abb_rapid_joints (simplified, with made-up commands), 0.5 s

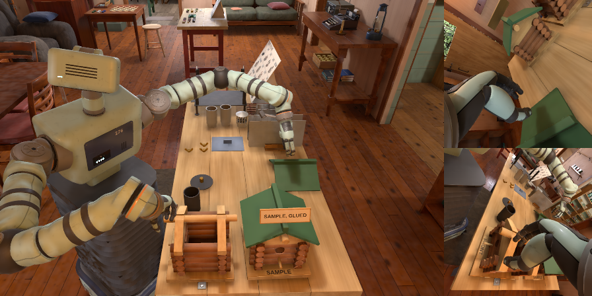R joints 86 55 -43 94 146 -105 -12, 509 -108 221, 1 -2 -100, -24 97 -2, 33, tips 13 17 104, 18 62 105, 3 62 105. L joints 65 95 -51 83 135 -63 -29, 574 460 162, 11 10 -99, -73 68 -1, 29, tips 13 -19 104, 18 -60 105, 3 -61 105. Torso joints 152. Base. Camera 960 -430 836, -51 64 -58, 79 62 0
T_ROB_R: MoveAbsJ [85.7,55.1,-43.2,93.5,146.3,-105.1,-11.6], v10, fine, tool0;
T_ROB_R: g_MoveTo 32.5;
T_ROB_R: Set_thumb [13.0,16.7,104.2];
T_ROB_R: Set_index [18.3,61.7,105.1];
T_ROB_R: Set_middle [3.3,61.9,105.1];
T_ROB_L: MoveAbsJ [64.5,95.4,-50.7,83.4,135.4,-62.8,-29.4], v10, fine, tool0;
T_ROB_L: g_MoveTo 29.4;
T_ROB_L: Set_thumb [12.7,-18.5,103.9];
T_ROB_L: Set_index [17.8,-60.5,105.3];
T_ROB_L: Set_middle [3.1,-60.5,104.8];
Set_torso [151.8];
Set_base [0.0,0.0,0.0];

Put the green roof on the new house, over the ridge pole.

T_ROB_R: MoveAbsJ [70.7,80.8,-33.0,110.9,142.8,-90.4,-2.8], v300, fine, tool0;
T_ROB_R: g_MoveTo 32.8;
T_ROB_R: Set_thumb [13.2,17.0,104.2];
T_ROB_R: Set_index [18.5,60.9,105.1];
T_ROB_R: Set_middle [3.3,61.1,105.1];
T_ROB_L: MoveAbsJ [61.1,86.5,-50.8,62.0,145.2,-69.8,-55.0], v200, fine, tool0;
T_ROB_L: g_MoveTo 29.3;
T_ROB_L: Set_thumb [12.8,-18.4,103.9];
T_ROB_L: Set_index [17.8,-60.6,105.3];
T_ROB_L: Set_middle [3.0,-61.1,104.8];
Set_base [0.1,0.2,0.0];
